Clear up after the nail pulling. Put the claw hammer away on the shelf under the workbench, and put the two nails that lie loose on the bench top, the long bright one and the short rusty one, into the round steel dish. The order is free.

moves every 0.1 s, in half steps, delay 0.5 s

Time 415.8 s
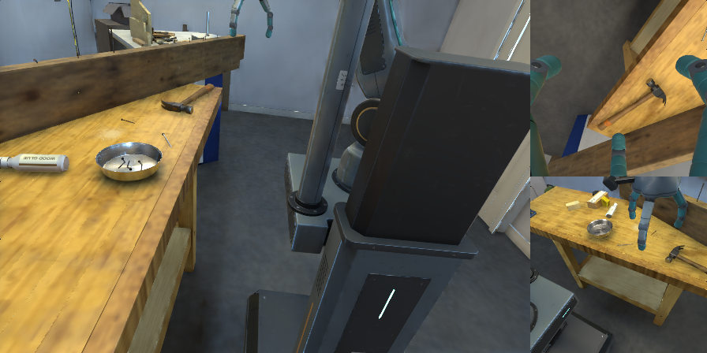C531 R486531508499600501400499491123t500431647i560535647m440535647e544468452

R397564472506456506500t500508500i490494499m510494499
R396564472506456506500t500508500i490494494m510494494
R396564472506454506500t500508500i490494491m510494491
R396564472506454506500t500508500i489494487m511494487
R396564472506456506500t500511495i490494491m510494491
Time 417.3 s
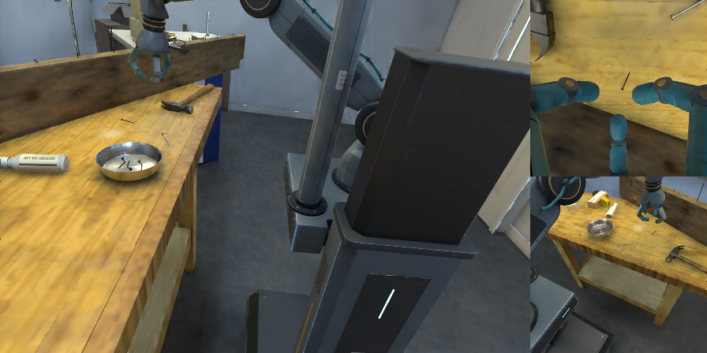C531 R418573491486599507453500412034t500472633i520511633m480511633e501502455

Rt500501500i498499499m502499499
Rt500505498i494496496m507496496
Rt500500502i504503503m496503503
hold
Ri505503503
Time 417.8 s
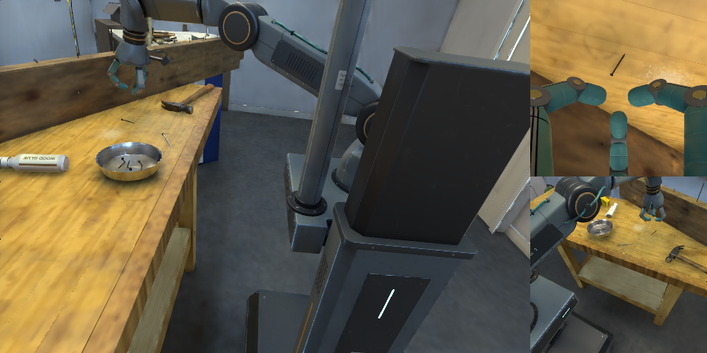C531 R406580488483598507469502405023t500478632i516509632m484509632e490521455

Rm497501501
R504496501
hold
hold
hold
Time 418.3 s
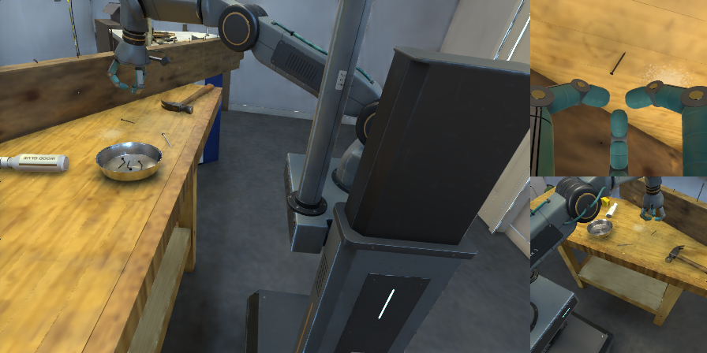C531 R406580488482598507470501405019t500481632i515509632m486509632e490521455

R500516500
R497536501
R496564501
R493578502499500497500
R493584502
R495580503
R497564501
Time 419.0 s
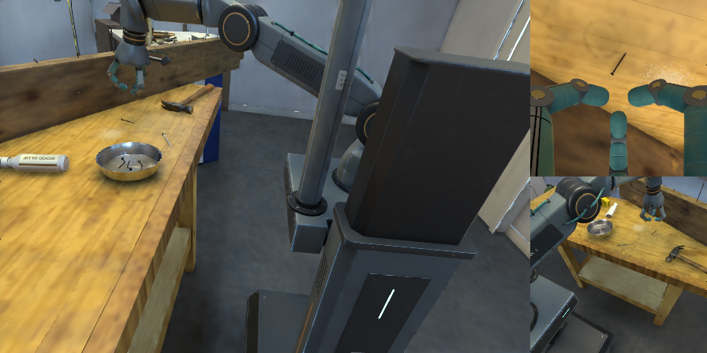C531 R406582489482598507470501405022t500481633i516510632m484509632e490521455

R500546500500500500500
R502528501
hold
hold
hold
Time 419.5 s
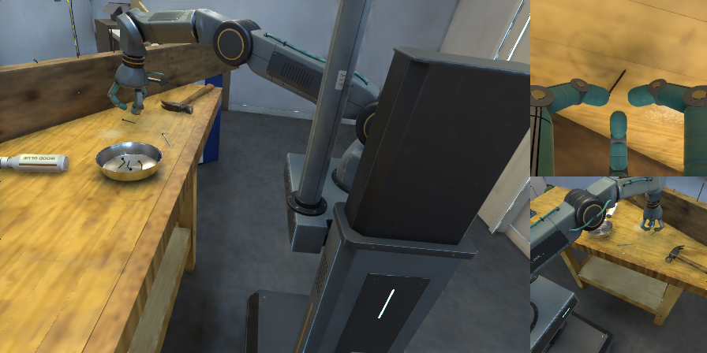C531 R404598489484598506470501405022t500481633i516510632m484509632e488530456

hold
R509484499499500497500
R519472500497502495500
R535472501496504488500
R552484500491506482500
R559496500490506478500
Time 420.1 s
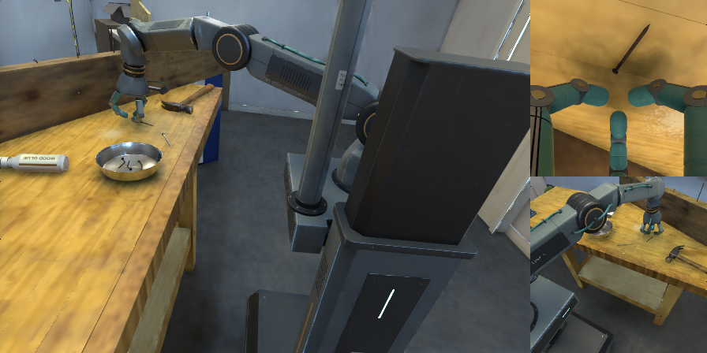C531 R404603489484599506470501405022t500481633i516510632m484509632e487533456

R554504501492506480500
R540514499494504485500
R527520501497502491500
R515516501
hold
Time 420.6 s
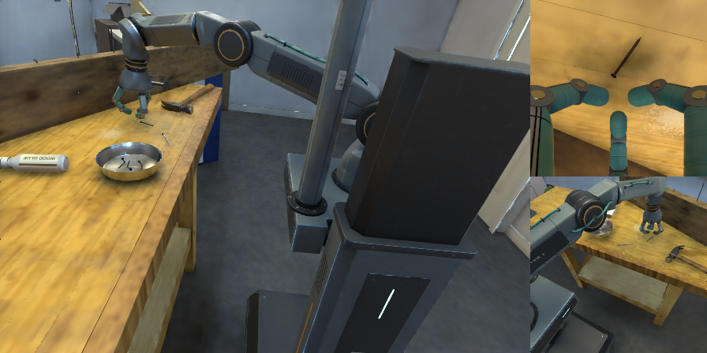C531 R409600489490599504468501405022t500481633i516510632m484509632e488530457

hold
hold
hold
R503502499
R503506499
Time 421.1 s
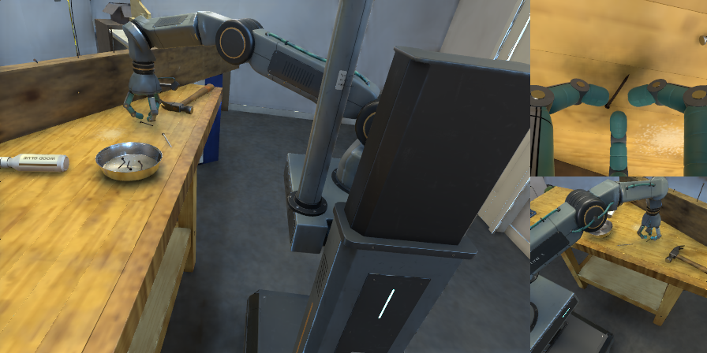C531 R417603489500600500466500406022t500481633i516510632m484509632e489530458

R503510499
R503510499
R503510499
R503510499
R503512499
R502512501
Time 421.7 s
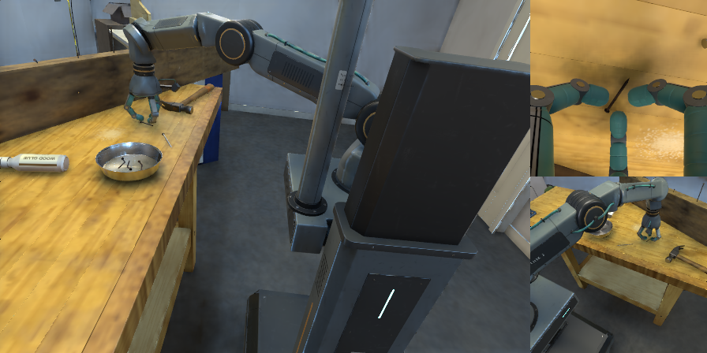C531 R417604489500600500466500406022t500481633i516510632m484509632e489530458

R502512501
R502512501
R503498499
hold
hold
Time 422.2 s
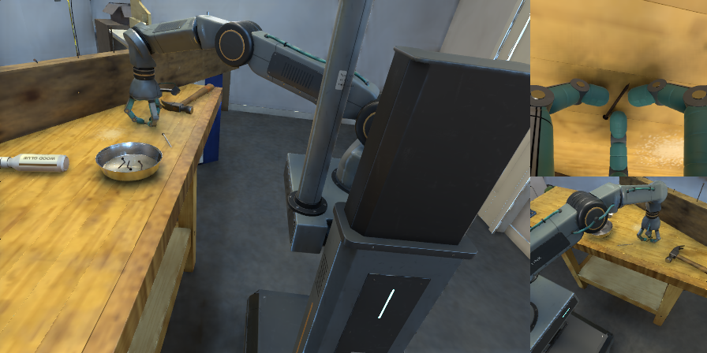C531 R417607489500600500466500406022t500481633i516510632m484509632e488531458

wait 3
Rt500503500i498499500m502499500
Rt500505500i496498500m504498500
Rt500505500
R502500501t500504500i496498500m504498500
R502502501t500504500i496497500m504498500
Rt500504500m504498500
Rt500504500i496498500m504498500
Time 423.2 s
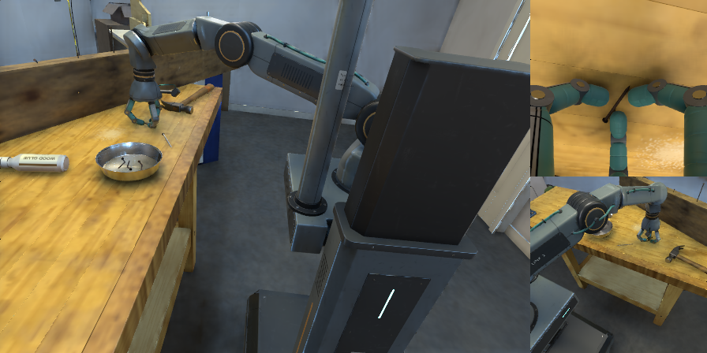C531 R417608489500600500466500406021t500481632i516509632m484509632e488531458

Rt500504501i496498501m504498501
Rt500504501i496498501m504498501
Rt500499500i496498500m504497500
Rt500501499i499499499m500499499
Rt500503498i497497497m503497497
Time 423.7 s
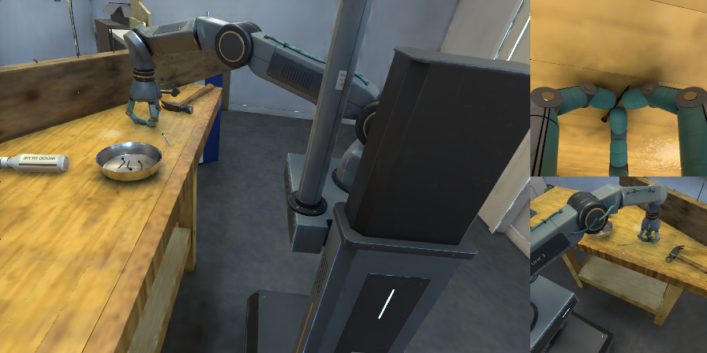C531 R417608489500600500466500406008t500489632i510506632m490506632e488532458

R504500501t500505497i496497496m504497496
Rt500504498
hold
R503500499
hold
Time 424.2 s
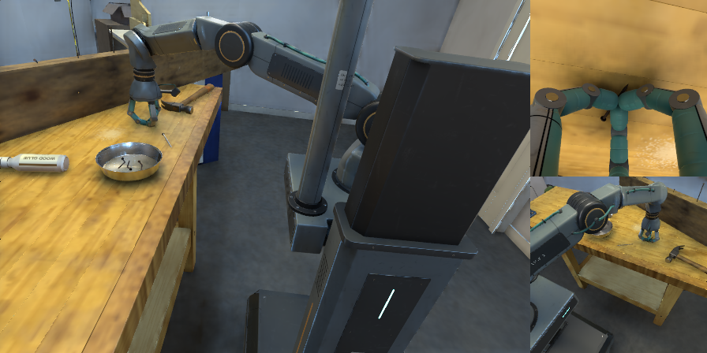C531 R417608489500600500466500406002t500490633i507504633m493504633e488532458

hold
R503486499
R503470499
R502448501
R503430499500502500500
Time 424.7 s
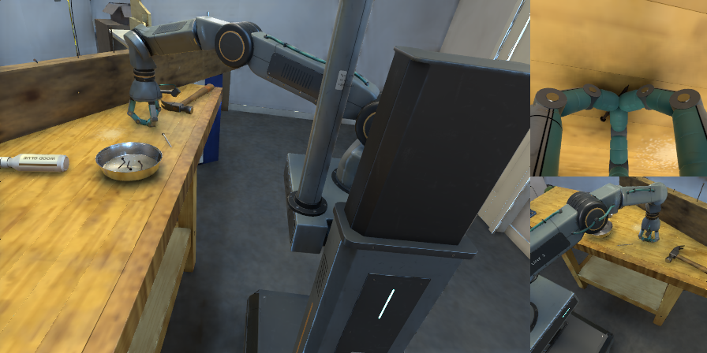C531 R417608489500600500466500406001t500492632i507505632m493504632e488532458

R504412487500504500500
R509402467500510500500
R514418433500520500500
R520448401500528500500
R523476379500534500500
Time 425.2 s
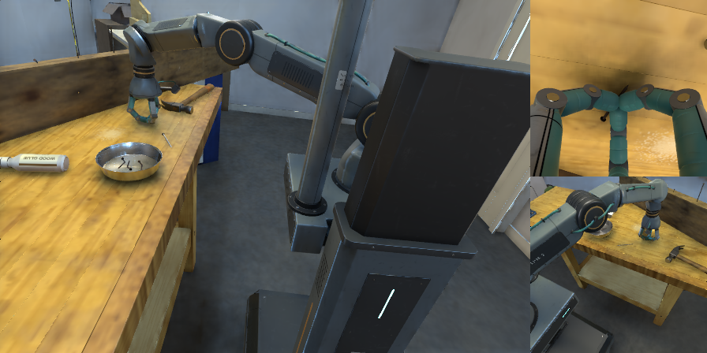C531 R417604489500600500466500406000t500492632i507504632m493504632e489530458

R526490372500536500500
R526496370498538499500
R524496369498538499500
R524496369498538499500
R524496369500538500500
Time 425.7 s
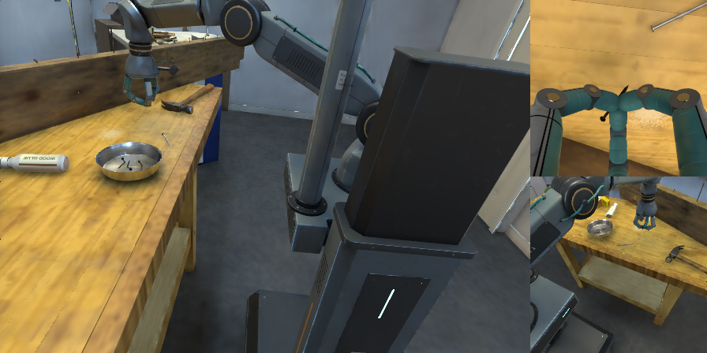C531 R418587480500600500456500410000t500492632i507504632m493504632e492516452

R524496369500538500500
R524498371500538500500
R522502381498536499500
R520506395498532499500
R514518427498522499500
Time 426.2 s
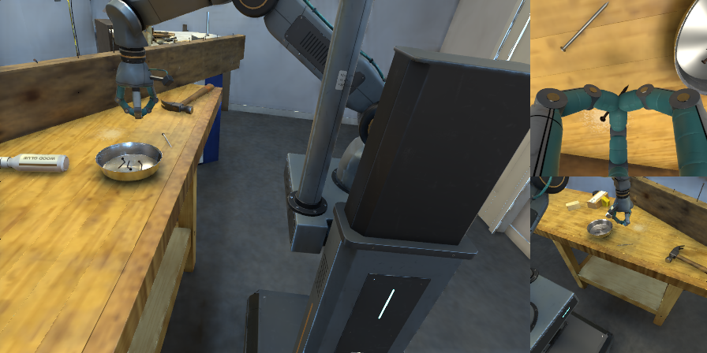C531 R423586452500600500433500425000t500492632i507504632m493504632e497500437

R510526457
R506522483
R504512495500502500500
hold
R502498501
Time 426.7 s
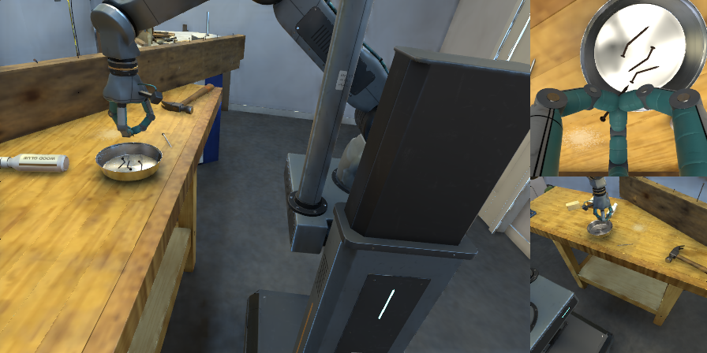C531 R427587426500600500416500446000t500492632i507504632m493504632e500493423

hold
hold
R501514496
R502530494
R501546492
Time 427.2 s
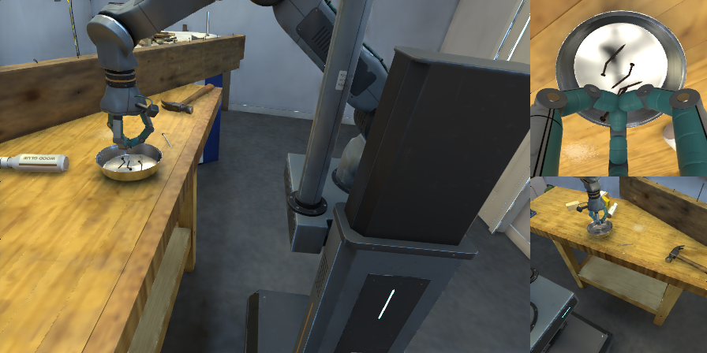C531 R428591420500600500413500451000t500492632i507504632m493504632e499494420

R501550492
R502546494
R503536497
R503522499
R502508501499500502500
hold
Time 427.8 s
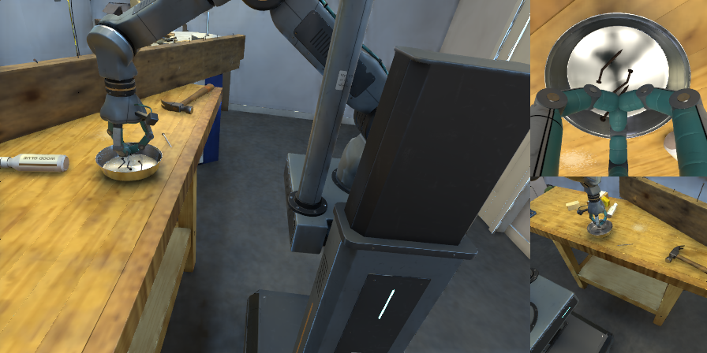C531 R428596419500600500413501451000t500492632i507504632m493504632e498496419

hold
hold
hold
Rt500499499i499499498m501500498
Rt500493500i505503500m495503500
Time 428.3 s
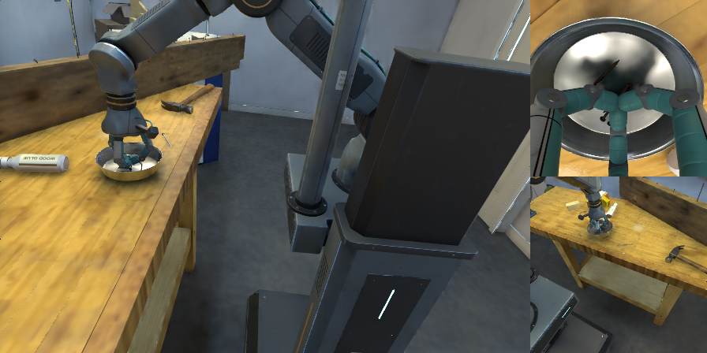C531 R428602418500600500413500451000t500492632i507504632m493504632e495499419

Rt500489502i509505501m491506501
Rt500490501i509505501m491506501
hold
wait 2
R502496501
R502476501
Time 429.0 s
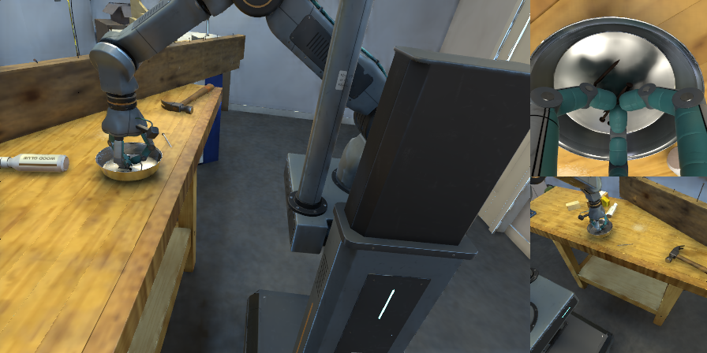C531 R428602418500600500413500451009t500486632i510506632m490506632e496499419

R501452503
R504420508
R506404521
R513410551
R519430584
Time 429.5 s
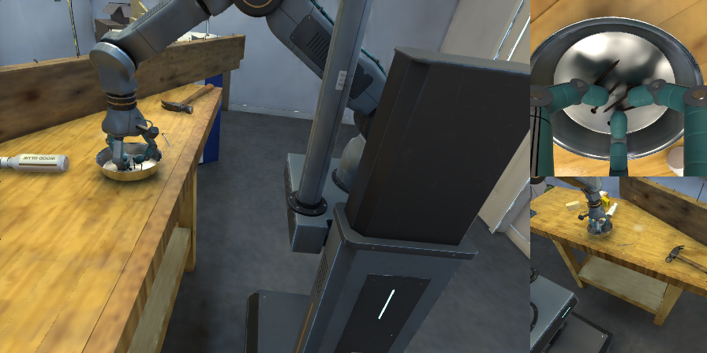C531 R428602418500600500413500451022t500480632i516509632m484510632e496499419

R524456611
R526476625
R527488629501502498500
R527490629
R526490620500502500500
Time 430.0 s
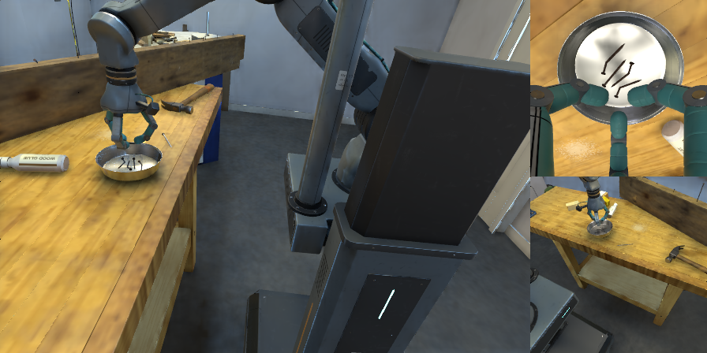C531 R428588421499600500413499451022t500480632i516509632m484510632e501492421

R524492607
R520494585
R515496562
R509496537
hold
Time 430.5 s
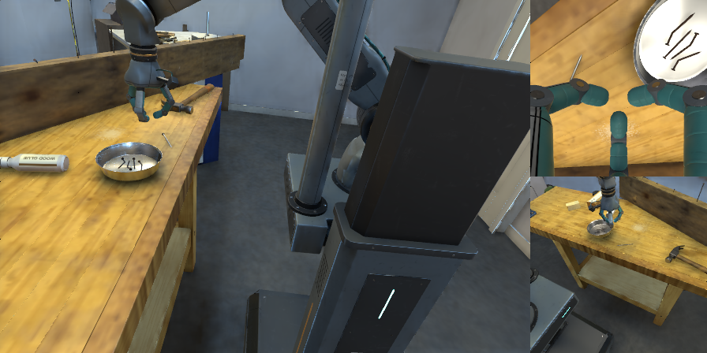C531 R433582446500600500413500451022t500480632i516509632m484510632e505488433

hold
R502498501
hold
hold
R503520499
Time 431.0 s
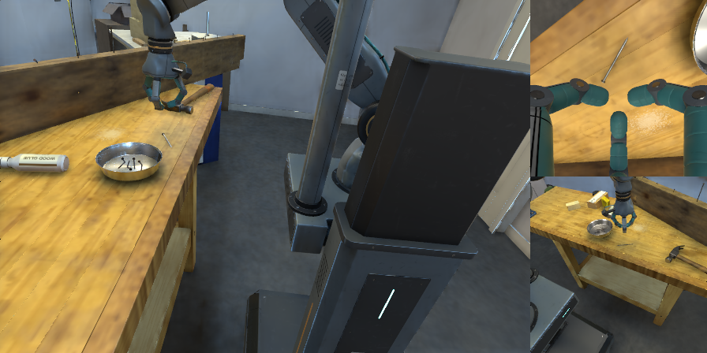C531 R437581463500600499412500452022t500480632i516509632m484510632e507489442

R505546497
R508580496
R508600496
R508604496
R506594496
R505574497
R503552499
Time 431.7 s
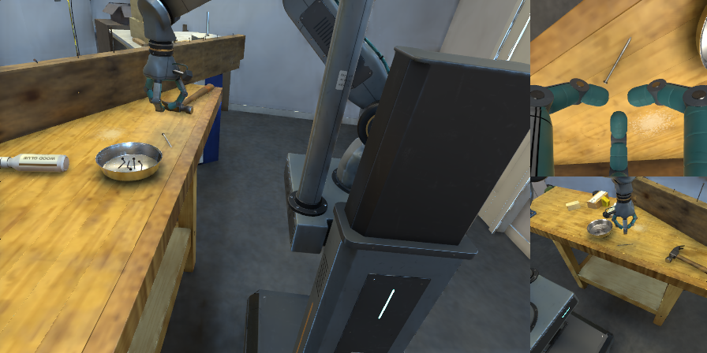C531 R437584464500600500412500452022t500480632i516509632m484510632e506490442

R502530501
hold
hold
R502500501500498500500m500500501
hold
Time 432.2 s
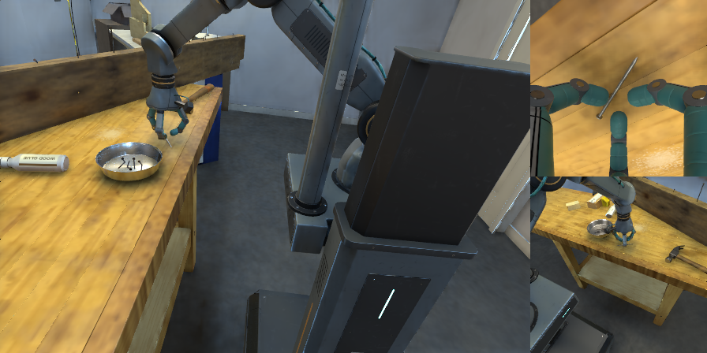C531 R438604463500600500412500452022t500480632i516509632m484510632e501497444

Rt500500501
hold
Rt500505501i496498501m504498501
hold
R503500499m504497500
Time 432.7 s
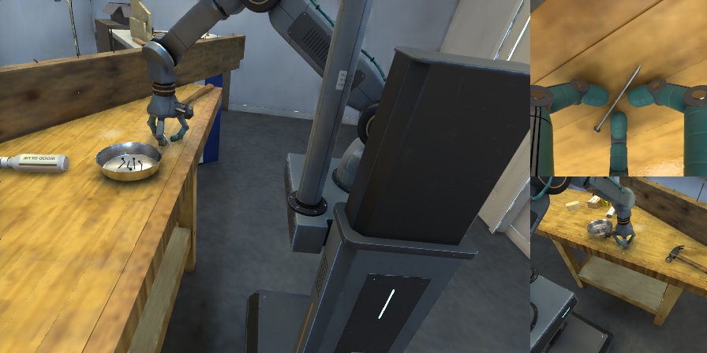C531 R438608463500600500413500451022t500481632i516509632m484510632e499499444

Rt500504500i496497500m504497500
Rt500504500i496497500m504497500
R502498501t500504500i496497500m504498500
Rt500504500i496498500m504498500
R502500501t500499500i496498500m504498500
Ri495497500m504497500
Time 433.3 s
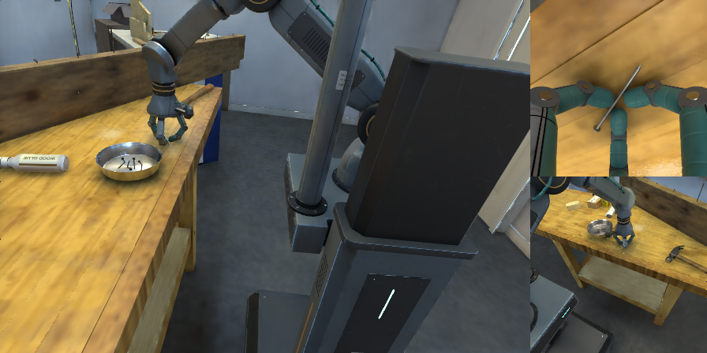C531 R438608463500600500413500451013t500486633i513507633m488507633e499499444

R502500501t500501500i498498500m502498500
Rt500504499i498498498m502498498
R504500501t500505497i496498496m504498496
hold
hold
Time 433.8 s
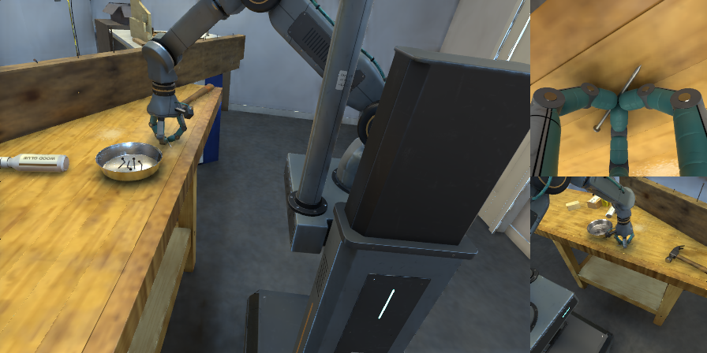C531 R438608463500600500413500451003t500489633i507505633m493505633e499499444

hold
R502484501
R502470501
R502448501
R501432498
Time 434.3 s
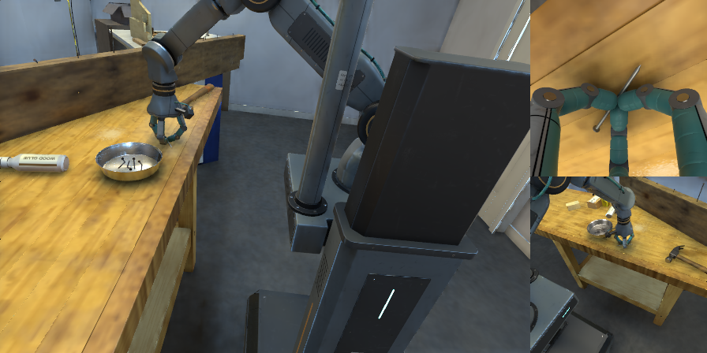C531 R438608463500600500413500451002t500490632i507504632m493505632e499499444

R500414487500502500500
R496404473500504500500
R490420440500510500500
R482446408500516500500
R477474385501520498500
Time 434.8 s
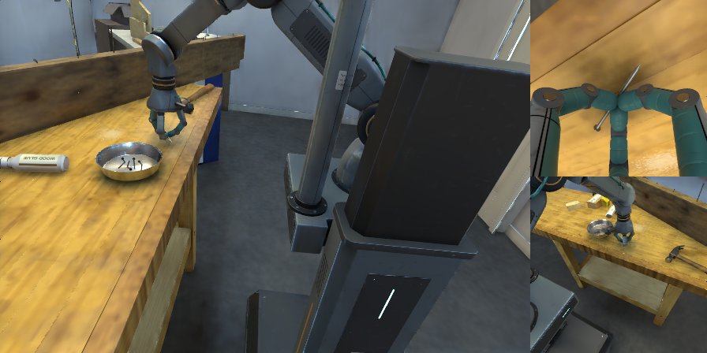C531 R438602463500600500413500451002t500490632i507504632m493504632e501497444

R476490374501522498500
R476496374500522500500
R476498374500520500500
R478502383497520501500
R481508399498516499500
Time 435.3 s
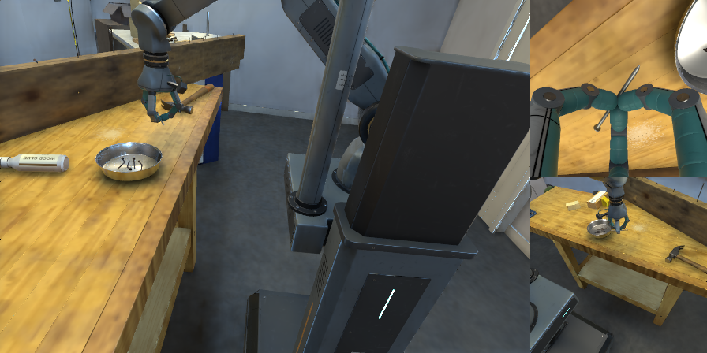C531 R436587452500600500410500457002t500490632i507504632m493504632e505489437

R487518430497512501500
R494526460
R499522483499504502500
hold
hold
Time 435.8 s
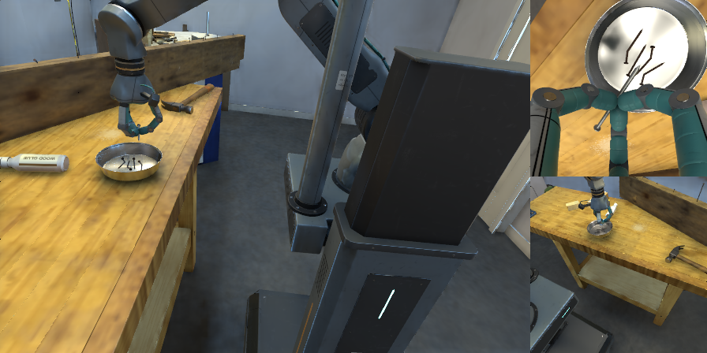C531 R430587426500600501404500471002t500490632i507504632m493504632e502491424

hold
hold
R499512502
R497528501
R497542501
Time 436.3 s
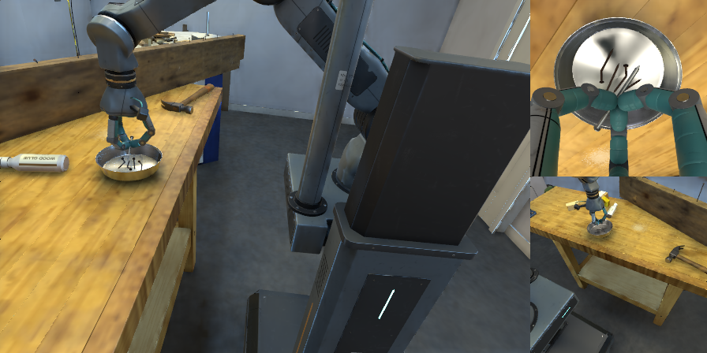C531 R428591418500600500403500476002t500490632i507504632m493504632e500493419

R498548499
R500544500
R502534501
R502520501
hold
hold
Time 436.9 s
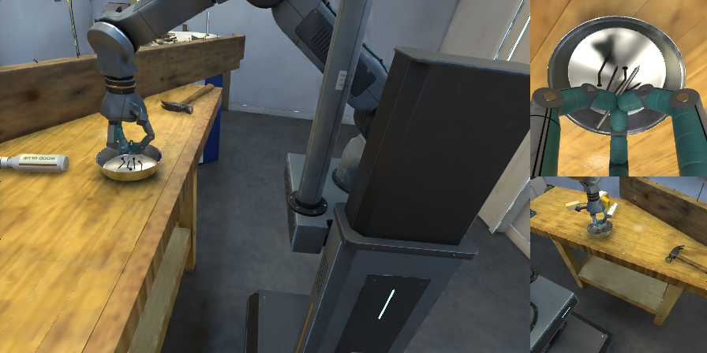C531 R428595418500600500403500476002t500490632i507504632m493504632e498495419

hold
hold
Rt500500499i500500498m501499498
Rt500495500i505503499m495503499
Rt500492501i509505500m491505500
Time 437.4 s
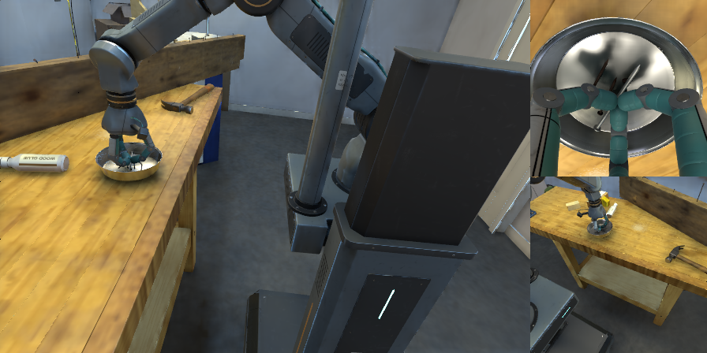C531 R428602418500600500403500476002t500490632i507504632m493504632e496498419

Rt500491501i509505501m491505501
Rt500495500
Rt500498500
hold
R502494501
R502474501
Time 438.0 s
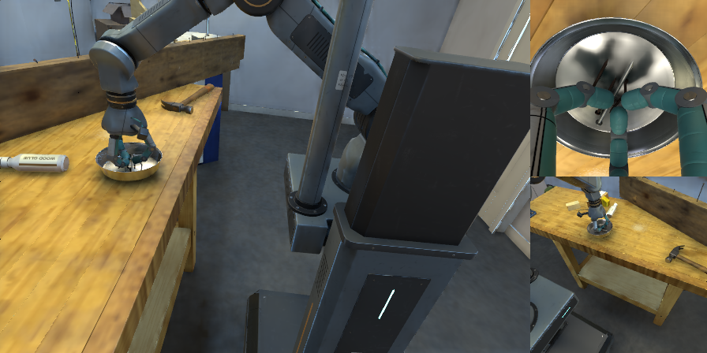C531 R428602418500600500403500476013t500484632i512507632m488507632e496498419

R503448503
R502418513
R505402529
R506414563
R510438598502500501500
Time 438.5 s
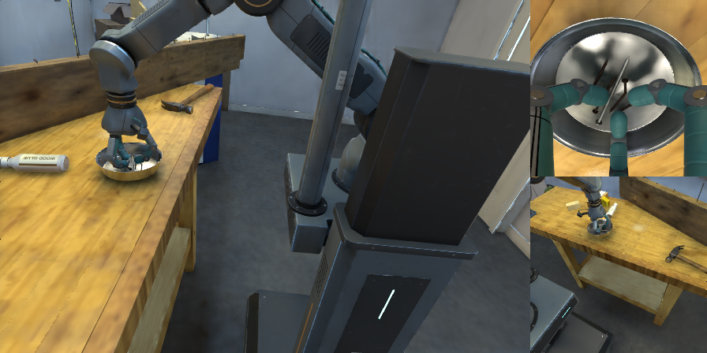C531 R428601418500600500403500476022t500481632i516509632m484510633e496498419

R510466623
R510482634503500503500
R511490638
R513492639503500503500
R513492639503500503500
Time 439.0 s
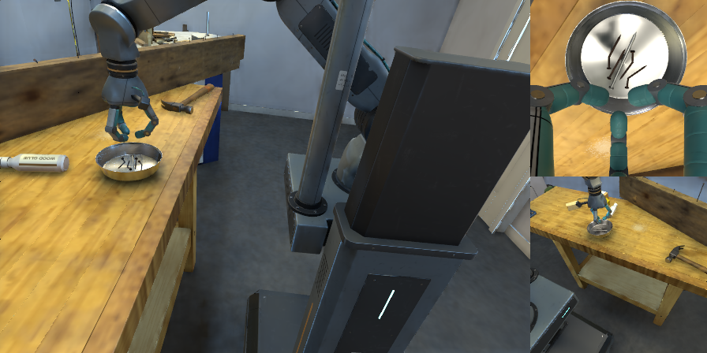C531 R428585424499600500403499476022t500481633i517509632m484510633e501492421

R512492637503500503500
R512492637503500503500
R512492637503500503500
R511492638503500503500
R512492637503500503500
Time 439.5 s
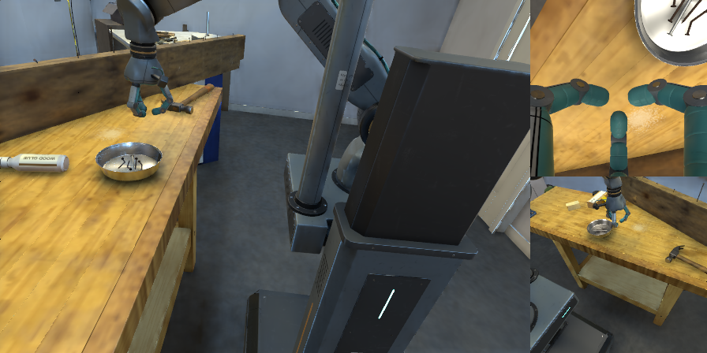C531 R430582453498600502403498475022t500481633i517509632m484510633e504490435

R512492637503500503500
R512494637503500503500
R512494637503500503500
R512492637505500504500
R510492628
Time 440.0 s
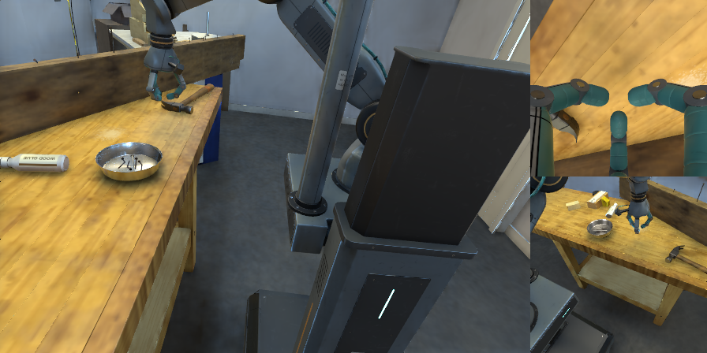C531 R432580482496600503403497475022t500481633i517509632m484510633e505494449

R510492615503500503500
R508494591
R508496566501500503500
R506498538
R503498516
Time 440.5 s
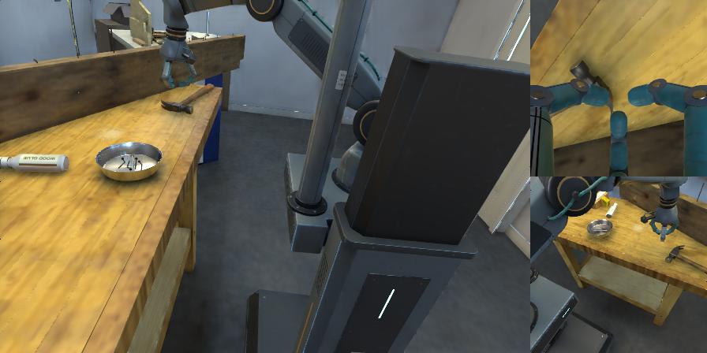C531 R434579512494600505403495475022t500481633i517509632m484510633e504505465

hold
hold
hold
hold
Rt500493506i506504506m493504506
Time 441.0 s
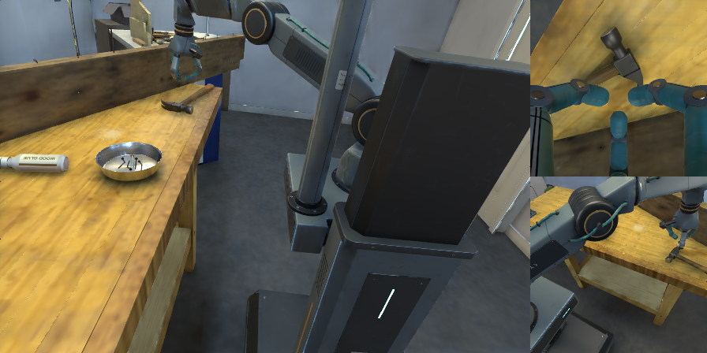C531 R436578528492600506403494475022t500481633i517509632m484510633e503520476

Rt500478513i523513515m477513515
Rt500452516i539523516m460523516
Rt500450509i547527508m454527508
Rt500460501i533519501m467519501
Rt500479497i520511497m480511497
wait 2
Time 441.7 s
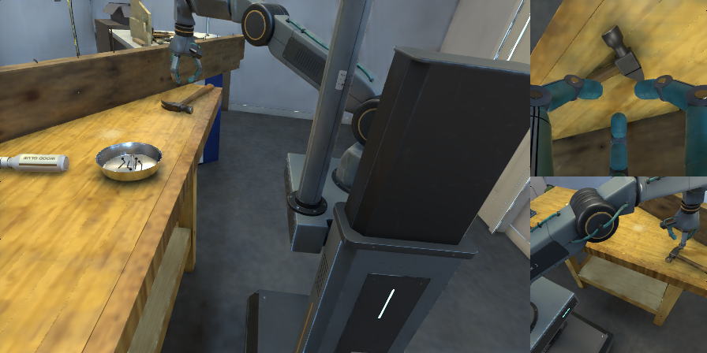C531 R436578528492600506403494475049t500468642i528516643m472517643e503521476

R499518502t500505500i496498499m504498499
R494540504502498501500t500515500i490495500m510494500
R489570507t500513500i490495500
R487584508t500509499i491495499m509495499
R491590508500498500500t500505499i491495499m509495499
